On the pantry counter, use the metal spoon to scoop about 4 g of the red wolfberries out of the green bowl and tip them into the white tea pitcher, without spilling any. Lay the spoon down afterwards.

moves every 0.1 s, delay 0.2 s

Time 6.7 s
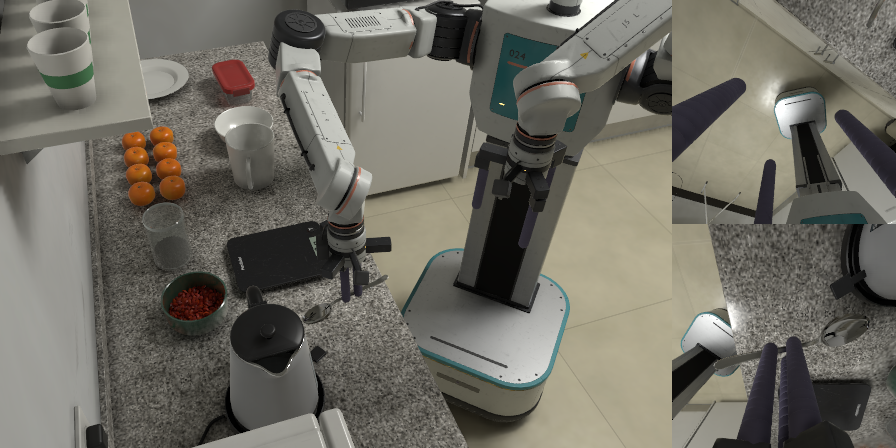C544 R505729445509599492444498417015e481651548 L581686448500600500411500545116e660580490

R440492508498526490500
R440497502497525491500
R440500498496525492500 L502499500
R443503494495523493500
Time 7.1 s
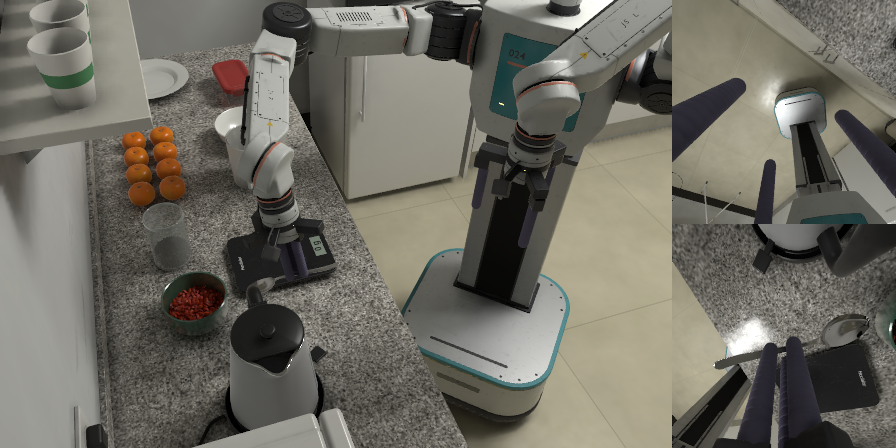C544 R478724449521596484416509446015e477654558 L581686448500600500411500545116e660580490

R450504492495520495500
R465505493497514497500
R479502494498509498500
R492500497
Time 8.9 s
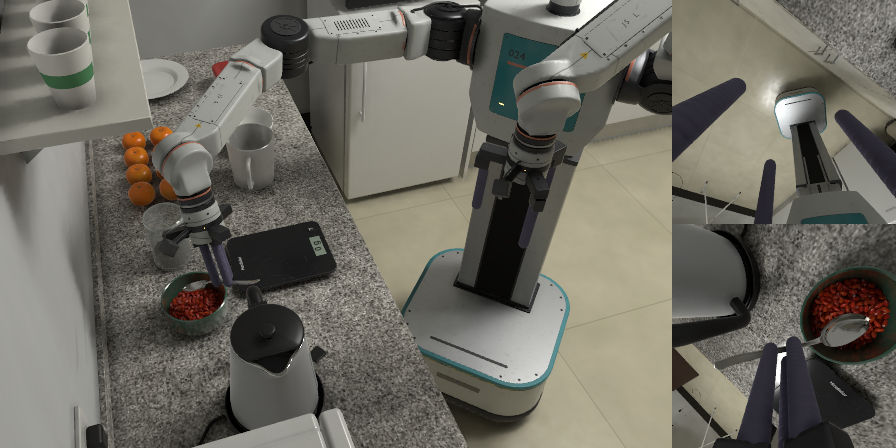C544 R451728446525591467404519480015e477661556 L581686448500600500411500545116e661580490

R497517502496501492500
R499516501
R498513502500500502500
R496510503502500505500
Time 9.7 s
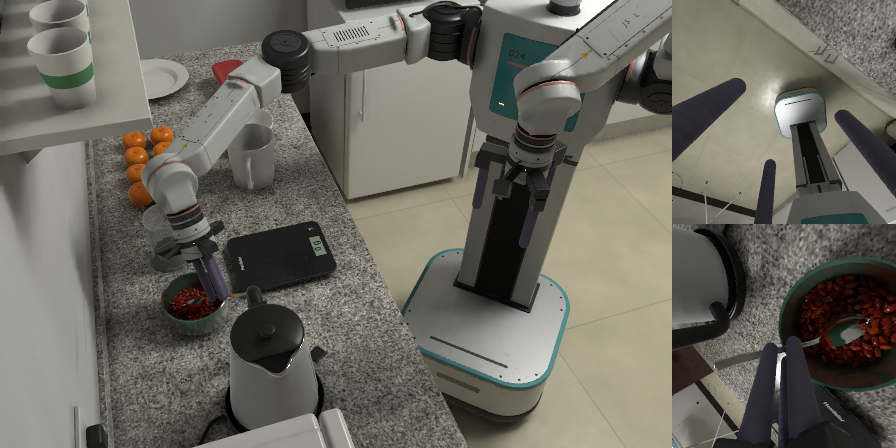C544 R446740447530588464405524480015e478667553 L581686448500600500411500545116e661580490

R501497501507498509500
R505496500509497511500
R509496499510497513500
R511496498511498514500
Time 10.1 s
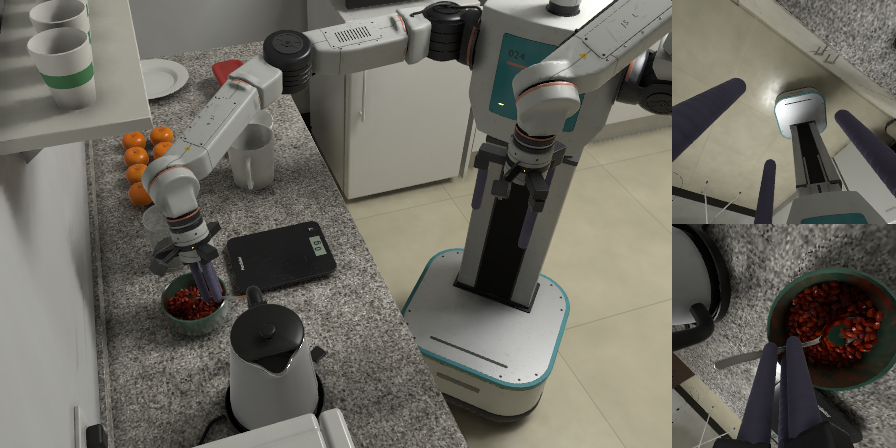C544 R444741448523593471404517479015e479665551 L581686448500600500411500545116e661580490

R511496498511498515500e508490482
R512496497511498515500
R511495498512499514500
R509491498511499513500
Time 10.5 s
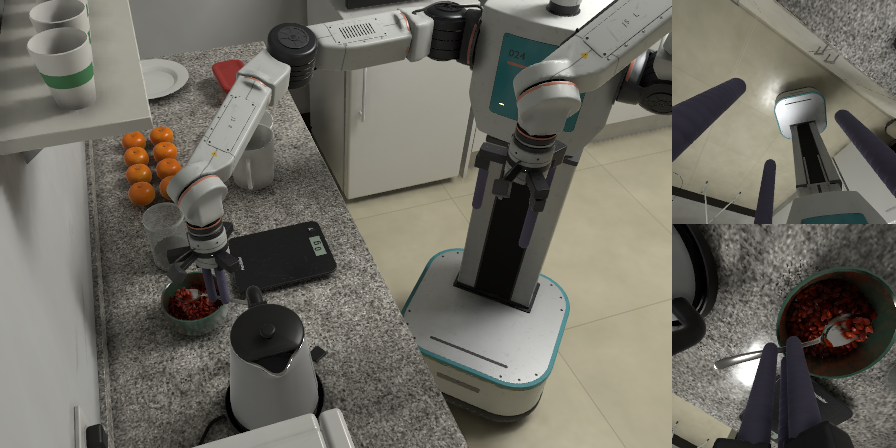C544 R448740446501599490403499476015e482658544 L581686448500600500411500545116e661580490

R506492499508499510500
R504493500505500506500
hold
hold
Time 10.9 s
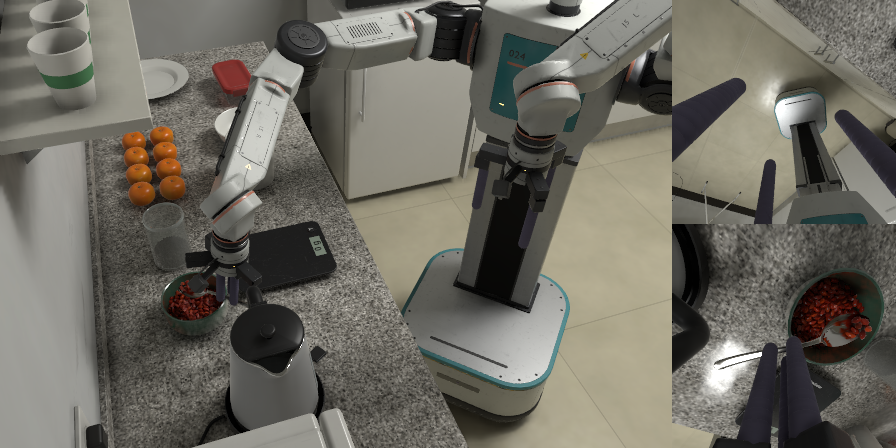C544 R451737445484599504405486474015e486653536 L581686448500600500411500545116e661580490

hold
hold
hold
hold
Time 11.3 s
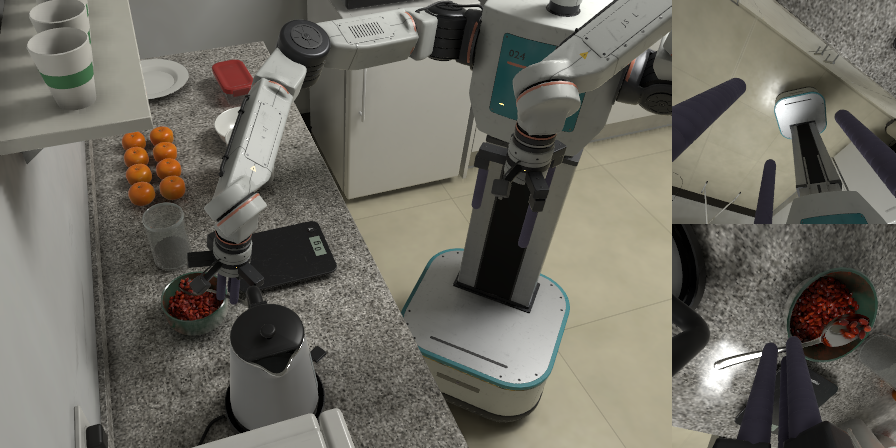C544 R451737445483599505405485474015e487653536 L581686448500600500411500545116e660580490

R503497506500501501500
R503495513501501502500
R504493522501502504500
R506490531502504505500
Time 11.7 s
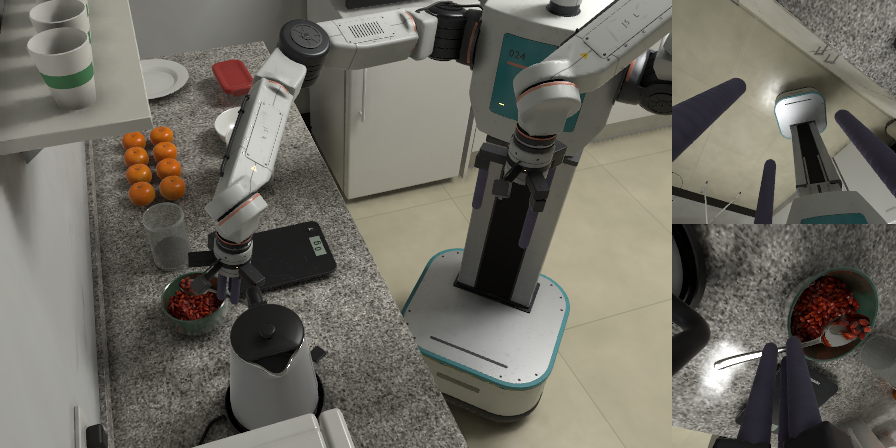C544 R451736447482598505405484475015e485652539 L581686448500600500411500545116e661580490

R507488541503505506500
R508486549503506506500
R509486554503507505500
R509486556503507504500
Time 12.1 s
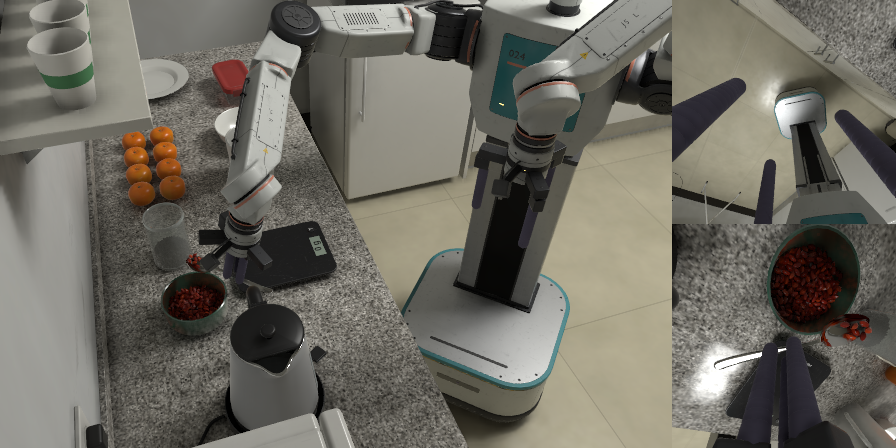C544 R454732462475596509405477480015e480646554 L581686448500600500411500545116e661580490

R508487557502507502500
R508487557502508501500
R508488557501508500500
R508488557501507500500
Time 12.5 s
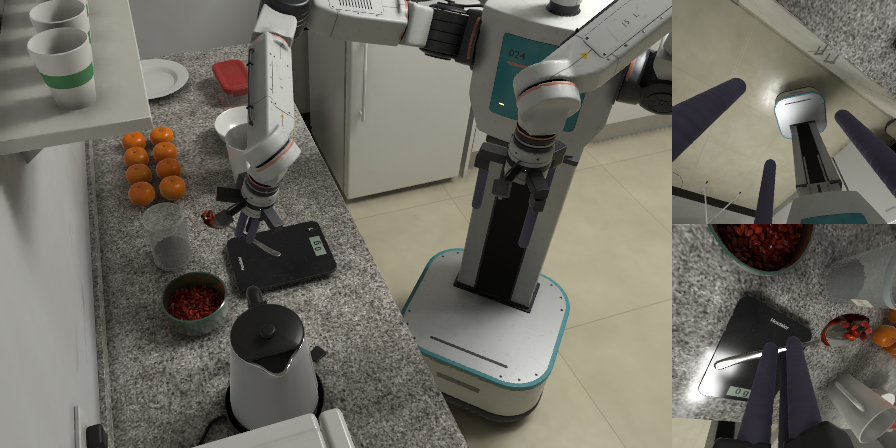C544 R457727486471595513404472489015e476643576 L581686448500600500411500545116e661580490

R508489556501507499500
R508489554500507498500
R507491550500506497500
R506492545500505496500
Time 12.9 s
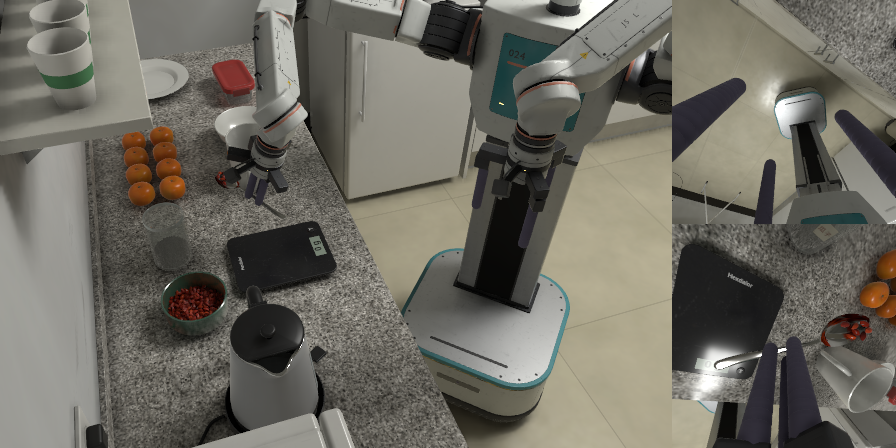C544 R460723510473595515404473499015e476650601 L581686448500600500411500545116e661581490

R506493542499505496500
R507494540499505497500
R506495540499505497500e515538533
R505495539499505496500e517532530
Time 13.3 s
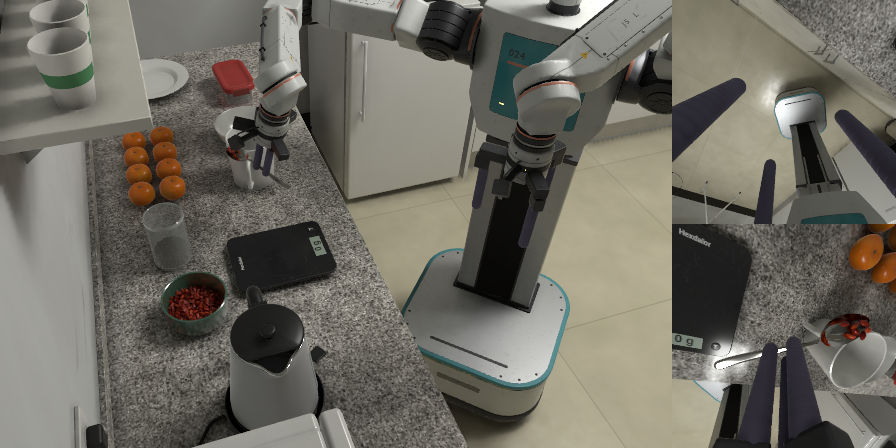C544 R463720527479597514403478506015e479662616 L581686448500600500411500545116e660581490

R505496538499505496500e519527530
R504496531499504498500e516517522
R503497521500502499500
R502498512500501499500
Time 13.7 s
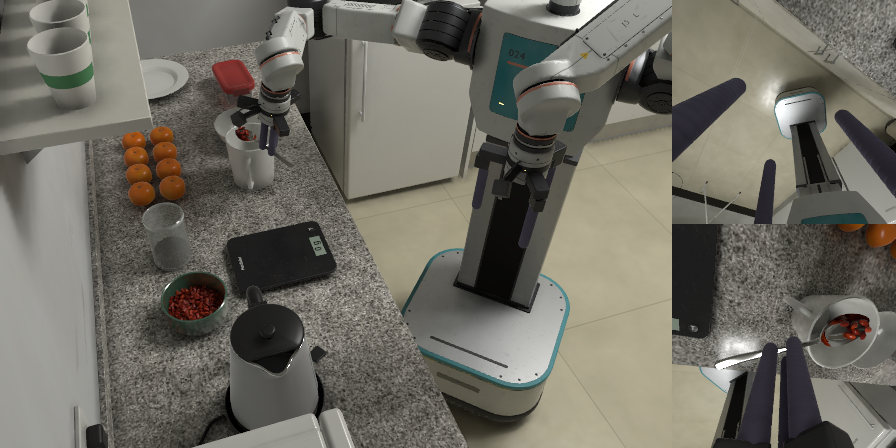C544 R465718545486598511402484515015e489680633 L581686448500600500411500545116e660581490

hold
hold
hold
R501499501
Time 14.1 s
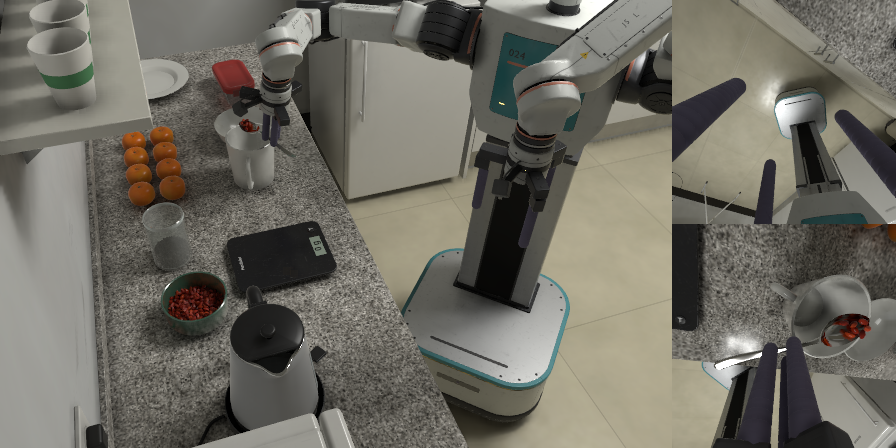C544 R466718549487598511403485517015e491681635 L581686448500600500411500545116e660581490

hold
hold
R501499501
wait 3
R501497500498500498500
R502494500495500494500
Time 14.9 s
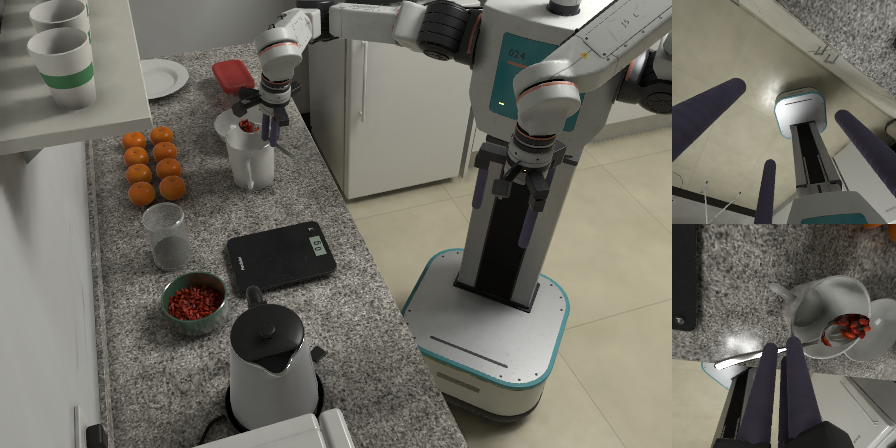C544 R465718549487598511403485516015e491681635 L581686448500600500411500545116e660581490

R502491501491500489500
R501489502487500486500
R501487503484500483500
R500486503483500481500
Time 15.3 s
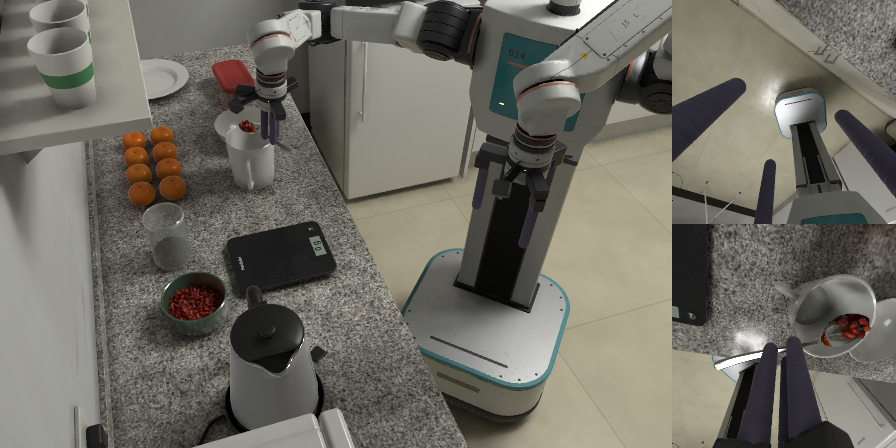C544 R465716549499600501402499517015e494687637 L581686448500600500411500545116e660581490

R499486504483500480500
R498487505483500480500
R496488506482500480500e507512502
R494488508482500480500e505507502
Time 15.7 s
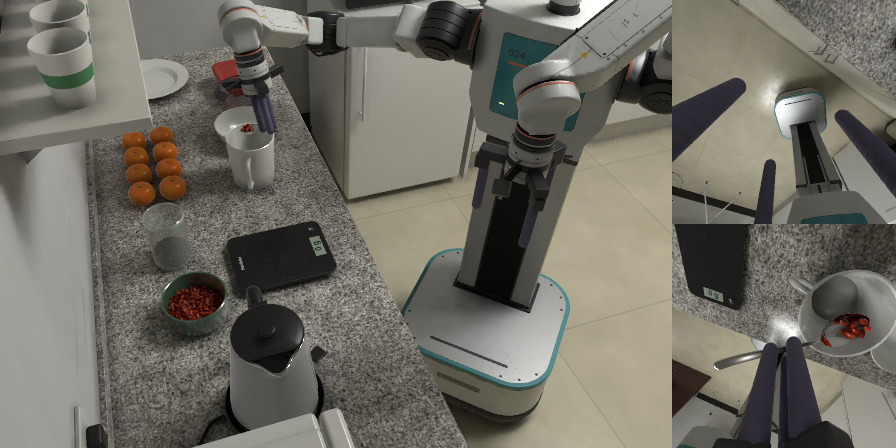C544 R465710551527593475406531513015e498696638 L581686448500600500411500545116e660581490

R493489509483500480500e503507499
R492490509483500480500e502505499
R491492509483500480500e501500501
R491493510483500481500
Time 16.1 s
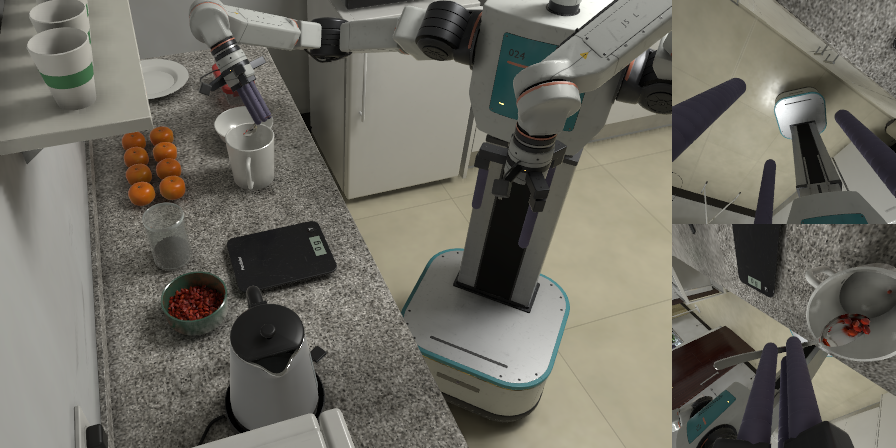C544 R462706554550574455418557502015e500698639 L581686448500600500411500545116e660581490

R492494510484500482500e498496500
R492495509486501484500e497495500
R495497506490501489500
R498498503494500494500
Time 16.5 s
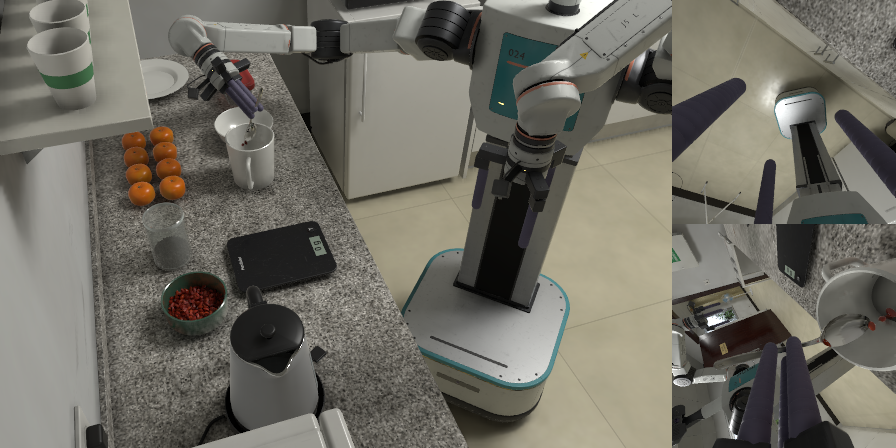C544 R457703558569539439440578483015e500698639 L581686448500600500411500545116e661581490

hold
hold
R502499501500500500500
hold
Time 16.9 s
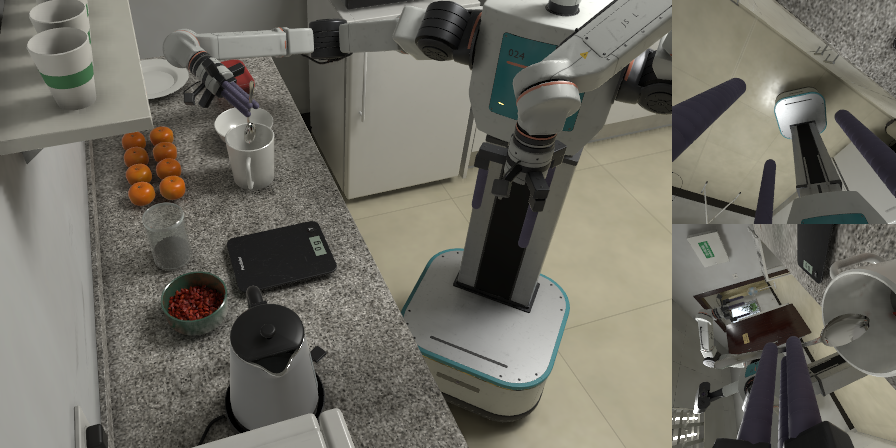C544 R455703560571528436447582477015e500698639 L581686448500600500411500545116e661581490

hold
hold
hold
hold
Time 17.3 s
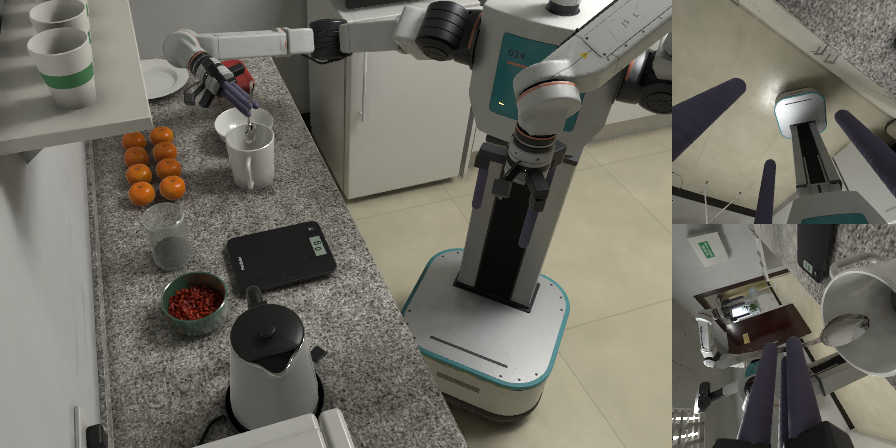C544 R455703560571528436447582477015e500698639 L581686448500600500411500545116e661581490

R502498500
R503498500
R502498500
hold
hold
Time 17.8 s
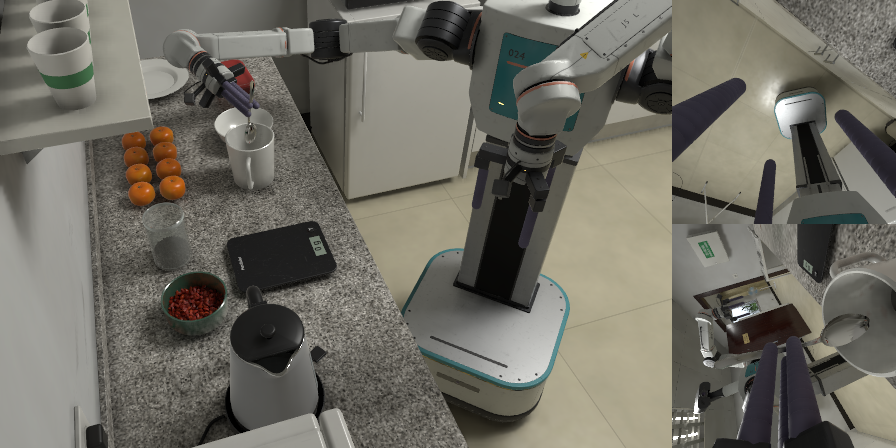C544 R455703560571528436447582477015e500698639 L581686448500600500411500545116e661581490

hold
R504497499502500503500
R506495497505500506500
R509493494511500512500
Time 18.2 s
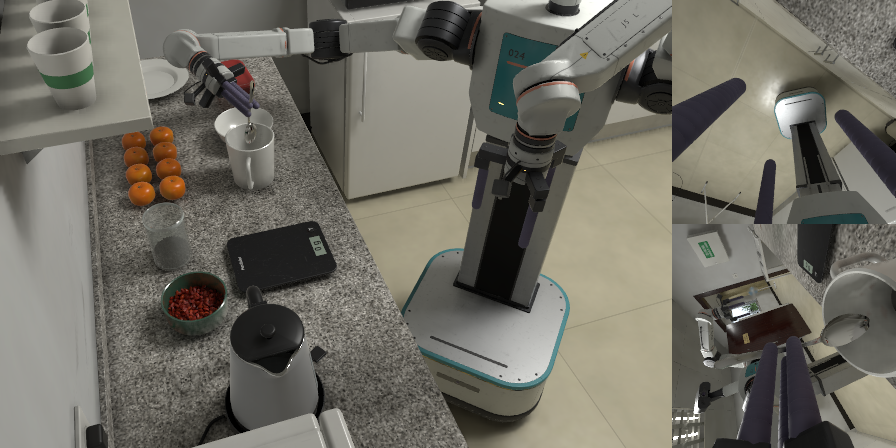C544 R456703559571530436446581478015e500698639 L581686448500600500411500545116e661581490

R512491491515500517500
R515491488517499520500
R517492484517498520500
R520495476514494518500
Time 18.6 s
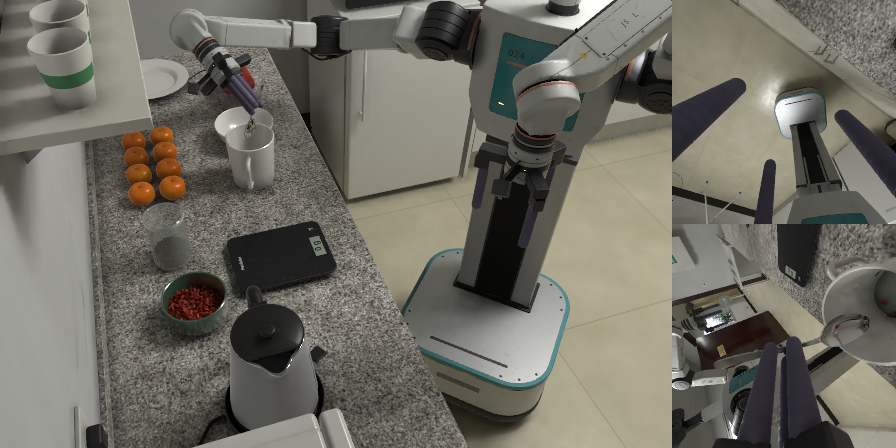C544 R459700556563553443431572491015e500696640 L581686448500600500411500545116e661581490

R523498468511490514500
R527501459508487511500
R530504454505484509500
R530506455504484508500
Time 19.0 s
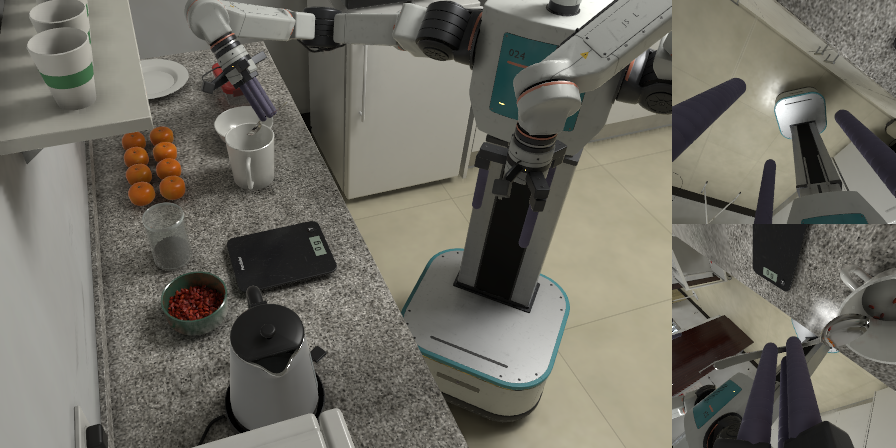C544 R468699544552577463416554495015e495689637 L581686448500600500411500545116e660581490

R529507457503485507500
R527507460501485507500
R524507463500486506500
R523507465501488506500
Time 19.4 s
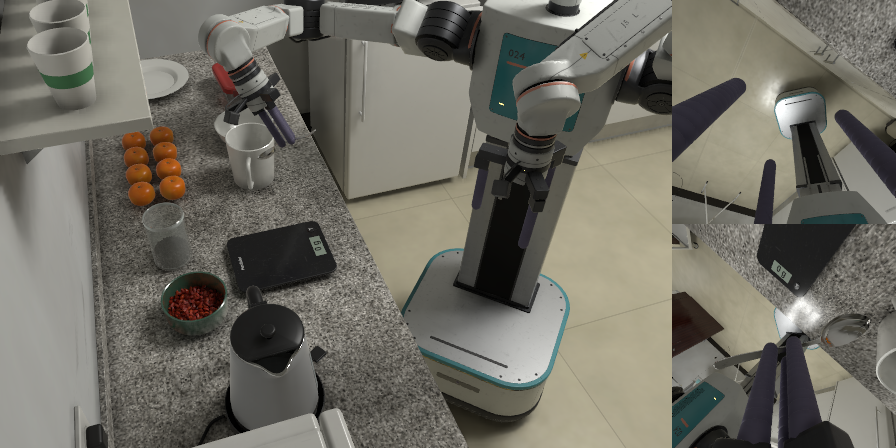C544 R481703522548586484413543475015e482671623 L581686448500600500411500545116e660581490

R523508465501488506500
R523509465500487507500
R523510463499486507500
R524511461499485507500
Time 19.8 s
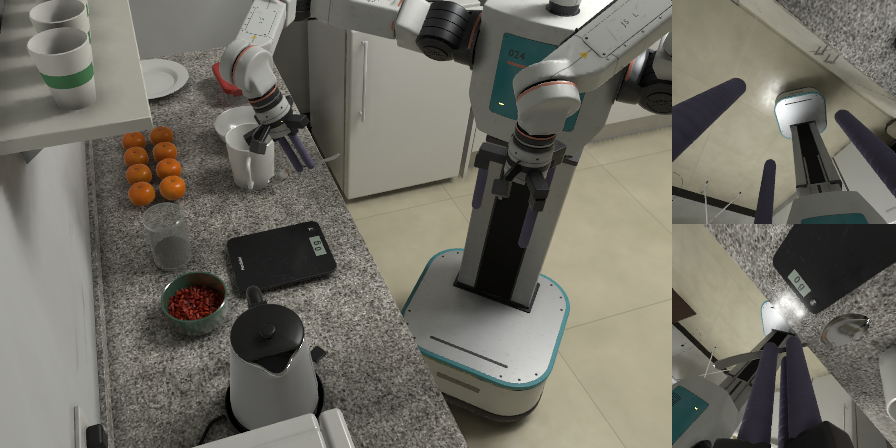C544 R491708506541591495416536459015e477650607 L581686448500600500411500545116e660581490

R524512460499484508500
R525513457498483509500e503478442
R526514455497483509500
R525515453496482509500
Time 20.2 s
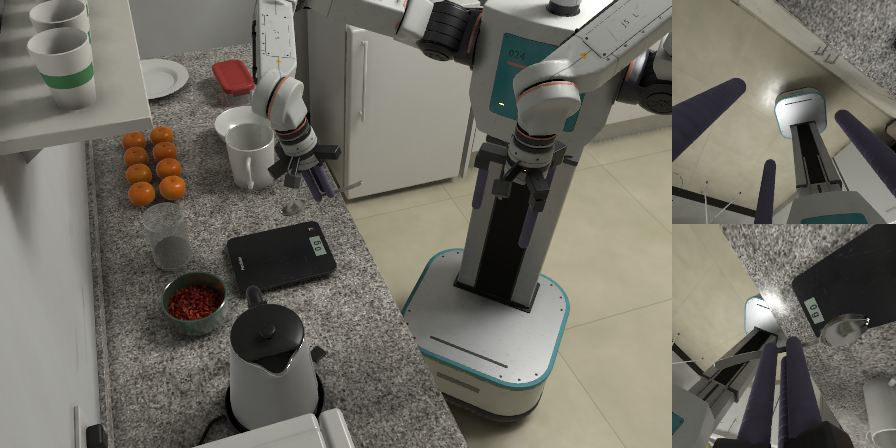C544 R501713488529595504425526439015e478636583 L581686448500600500411500545116e660581490

R525517451496481509500
R525518450495480510500
R525519449494479510500
R523520449494480509500
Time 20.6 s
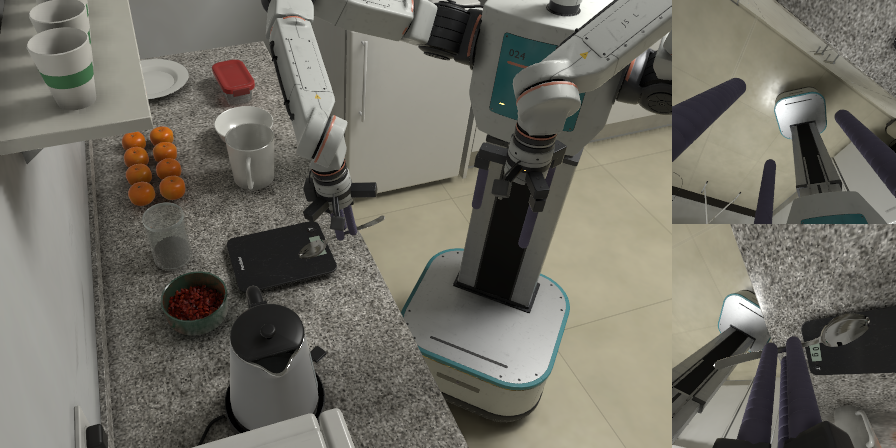C544 R512722467514599507444513419015e484631556 L581686448500600500411500545116e660580490

R522521449493480508500
R520521448492480508500
R518523448491480508500
R518525448491481507500
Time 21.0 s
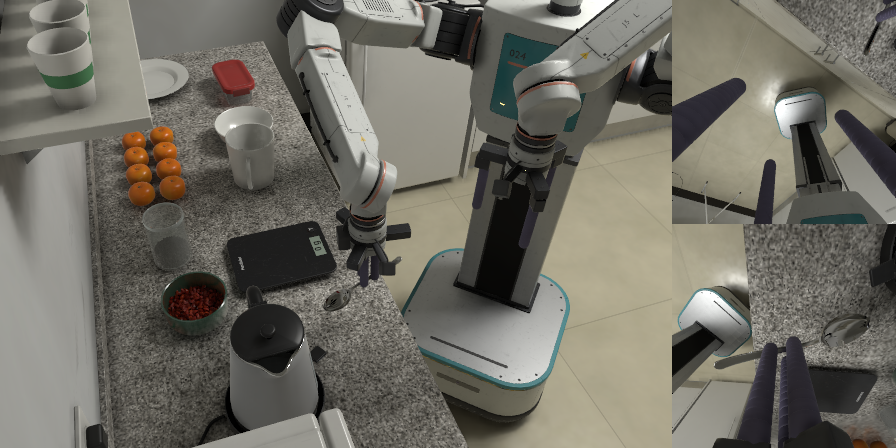C544 R521732445500600501470501405015e494633533 L581686448500600500411500545116e660580490

R517528449492483506500
R515530454493486504500
R512531461494490503500
R507527473495494502500
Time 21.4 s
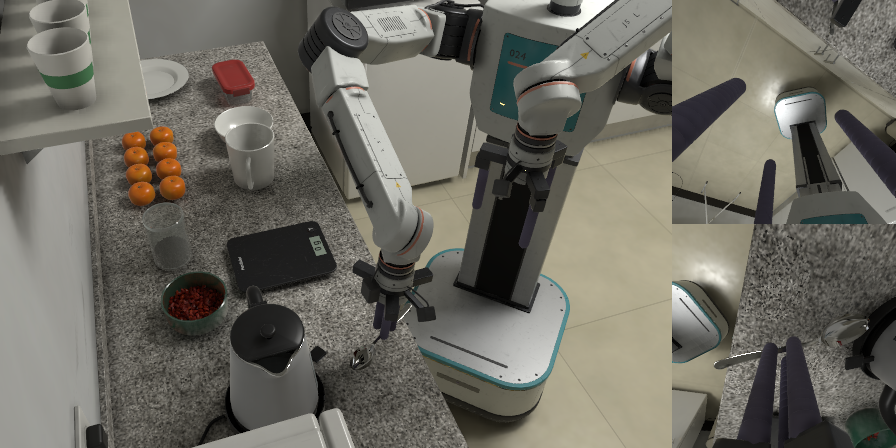C544 R528744423492599490496490401015e505642516 L581686448500600500411500545116e660580491

R504520485497497501500
R501512494498498500500
R500506499
R499501500
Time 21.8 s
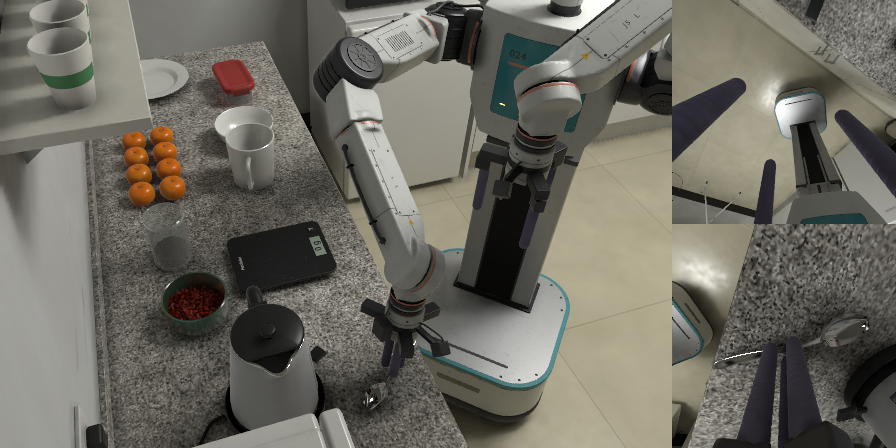C544 R531754415491599486503486401015e510650510 L581686448500600500411500545116e660580491

hold
R500499501
hold
R500499501
hold
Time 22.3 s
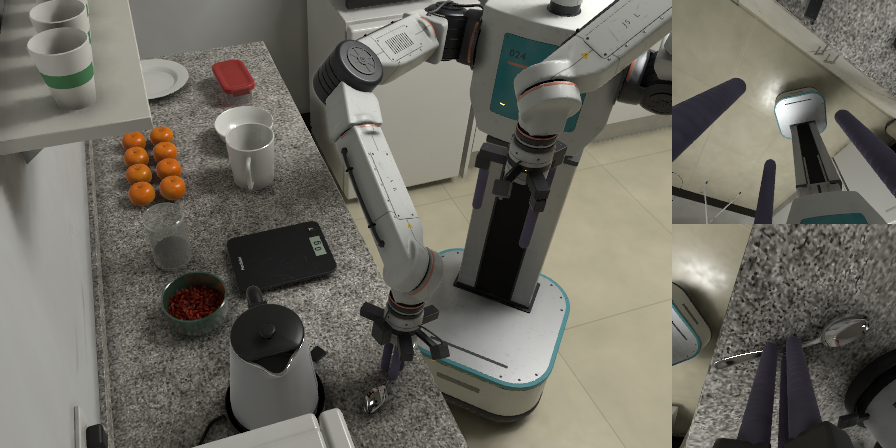C544 R531755415492599485503485401015e510651510 L581686448500600500411500545116e660580490

R500499501
R499499502
hold
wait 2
R500499501500501500520
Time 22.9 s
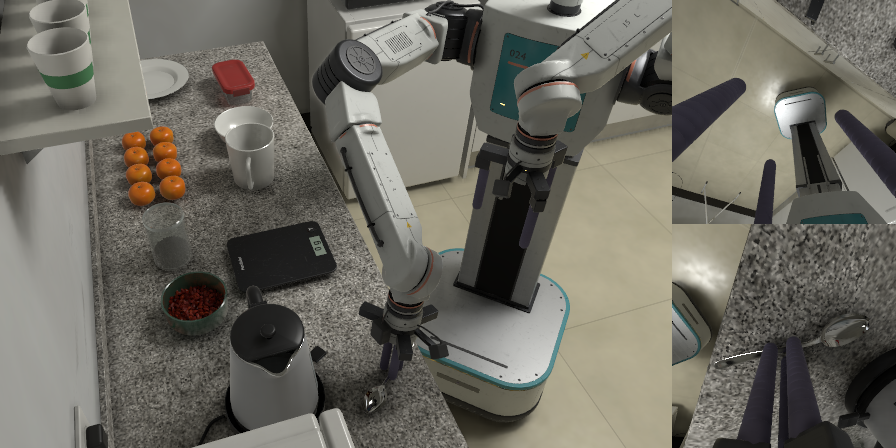C544 R530755415492599485503485401015e509651511 L581686448500600500411500545116e660580490

hold
hold
hold
hold
hold
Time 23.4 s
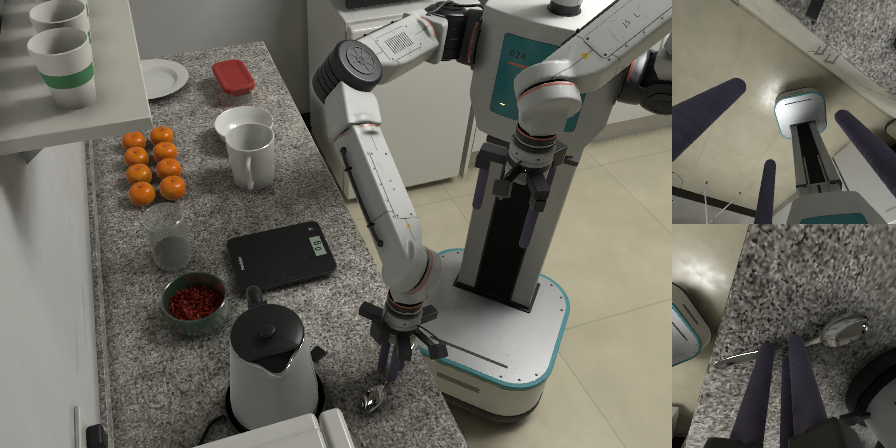C544 R530755415492599485502485401034e509651511 L581686448500600500411500545116e660580490

R501497501500500500503
R501492501
R500480501500500500512
R500465501
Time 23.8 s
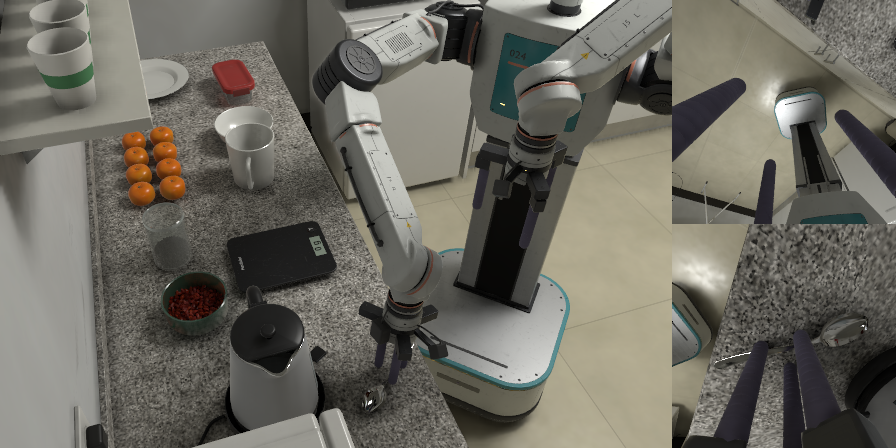C544 R530754415492599485502485401037e509650511 L581686448500600500411500545116e660580490

R501455501500500500515
R501451501
R501457501500500500507
R501470501
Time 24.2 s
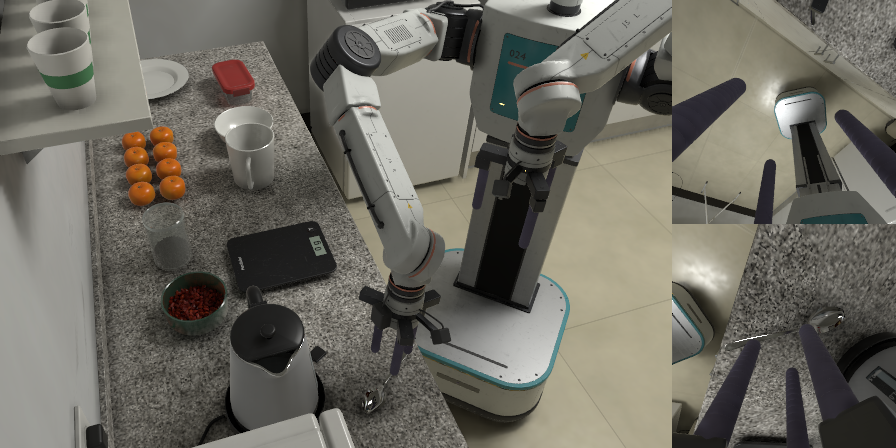C544 R530739415492598485502485401064e508640514 L581686448500600500411500545116e660580490

R500483501
hold
hold
R501499501
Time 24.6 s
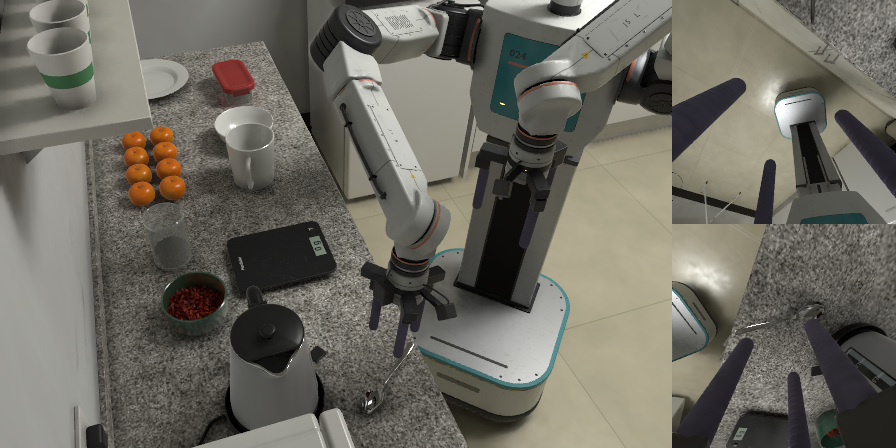C544 R530728415492599485502485401070e509636516 L581686448500600500411500545116e660580490

hold
hold
hold
R501499501
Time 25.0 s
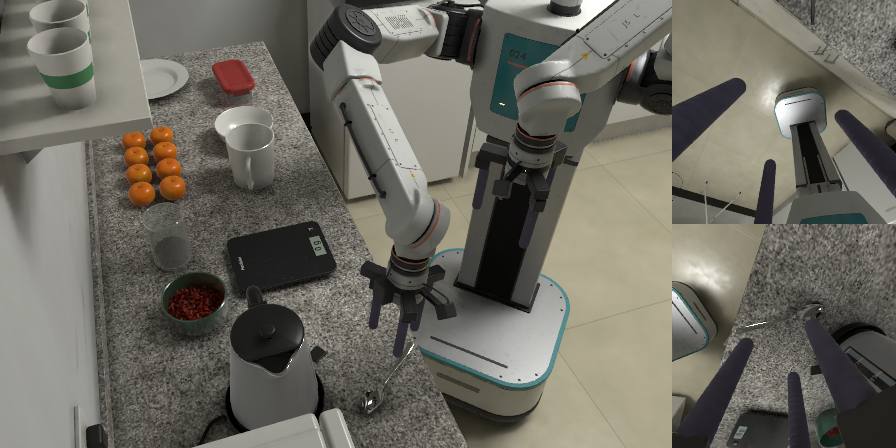C544 R530728415492599485502485401070e509636516 L581686448500600500411500545116e660580490

hold
hold
hold
hold
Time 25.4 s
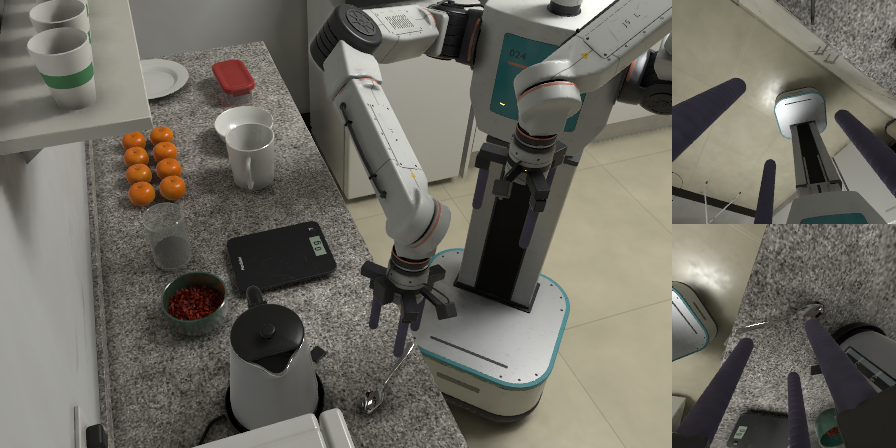C544 R530728415492599485502485401070e509636515 L581686448500600500411500545116e660580490

done
